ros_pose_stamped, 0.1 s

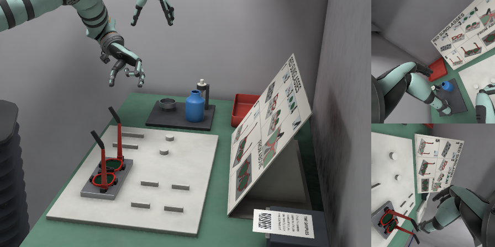R 477 -61 1019, -23 -76 -60, 94 -34 7, 42, tips 12 2 104, 13 76 105, 6 37 62. L 558 36 1155, 0 0 -100, -100 0 0, 81, tips 13 10 103, 18 -89 104, 3 -90 105. Base. Camera 370 -1304 1472, 19 89 -41, 98 -20 3
right_pose: {position: {x: 0.4770, y: -0.0611, z: 1.0191}, orientation: {x: 0.742, y: 0.501, z: -0.346, w: 0.282}}
right_gripper: {position: 0.0422}
right_thumb: {thumb_x: 0.0124, thumb_y: 0.0018, thumb_z: 0.1043}
right_index: {index_x: 0.0130, index_y: 0.0762, index_z: 0.1055}
right_middle: {middle_x: 0.0056, middle_y: 0.0370, middle_z: 0.0621}
left_pose: {position: {x: 0.5580, y: 0.0358, z: 1.1554}, orientation: {x: -0.707, y: 0.707, z: 0.000, w: 0.001}}
left_gripper: {position: 0.0806}
left_thumb: {thumb_x: 0.0127, thumb_y: 0.0103, thumb_z: 0.1033}
left_index: {index_x: 0.0178, index_y: -0.0891, index_z: 0.1043}
left_middle: {middle_x: 0.0035, middle_y: -0.0895, middle_z: 0.1052}
base: {forward: 0.0000, left: 0.0000, turn_left: 0.000}

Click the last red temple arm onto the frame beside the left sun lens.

right_pose: {position: {x: 0.4785, y: -0.0572, z: 1.0235}, orientation: {x: 0.741, y: 0.501, z: -0.345, w: 0.282}}
right_thumb: {thumb_x: 0.0125, thumb_y: 0.0019, thumb_z: 0.1043}
right_index: {index_x: 0.0130, index_y: 0.0764, index_z: 0.1055}
right_middle: {middle_x: 0.0056, middle_y: 0.0370, middle_z: 0.0622}
left_pose: {position: {x: 0.5581, y: 0.0356, z: 1.1554}, orientation: {x: -0.707, y: 0.707, z: 0.000, w: 0.001}}
base: {forward: 0.0000, left: -0.0001, turn_left: 0.000}
